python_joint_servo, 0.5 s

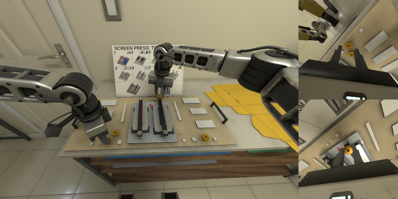R joints 94 17 -95 71 -85 88 -106, 525 -70 904, 0 0 -100, -34 -94 0, 25. L joints 110 48 -113 133 -85 75 21, 314 157 890, 0 -1 -100, 86 50 0, 38. Torso joints 350. Base. Camera 124 -3 1231, 75 -2 -66, -3 -100 0
right.servo_j([1.638, 0.298, -1.651, 1.244, -1.491, 1.537, -1.849])
right.gripper.move(0.025)
left.servo_j([1.927, 0.838, -1.980, 2.315, -1.486, 1.304, 0.372])
left.gripper.move(0.038)
torso.move(0.350)
base.move(0.000, 0.000, 0.000)

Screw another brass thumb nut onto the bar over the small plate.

right.servo_j([1.638, 0.297, -1.651, 1.244, -1.491, 1.536, -1.848])
right.gripper.move(0.021)
left.servo_j([1.905, 0.836, -1.992, 2.312, -1.513, 1.288, 0.377])
